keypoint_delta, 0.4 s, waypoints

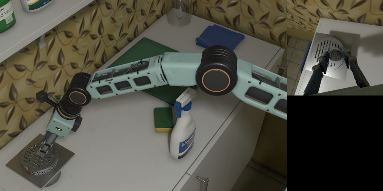R -306 953 761, -50 87 5, 13 2 99, 42. Base. Camera 1078, -1 70 71, 100 1 0

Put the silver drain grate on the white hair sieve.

R502517499501500509499501490
